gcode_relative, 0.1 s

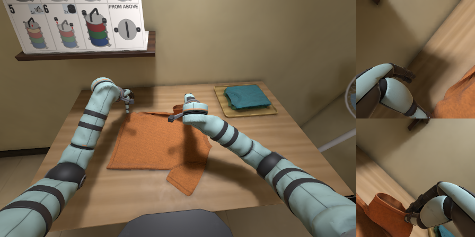R 575 -91 895, 37 -4 -93, 92 -10 37, 0, tips 14 33 105, 18 41 105, 4 40 106. L 648 181 858, 6 -1 -100, -99 11 -6, 81, tips 12 11 103, 18 -89 104, 4 -89 105. Base. Head -5 42. Camera 158 -7 1333, 62 -7 -78, -9 -100 1

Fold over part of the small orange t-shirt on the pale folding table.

T1 G91 G1 X-6.2 Y0.7 Z-0.6 A-0.1 B-0.7 C0.0 S0.0
T2 G91 G1 X0.5 Y1.8 Z0.1 A0.2 B0.5 C0.0 S80.6
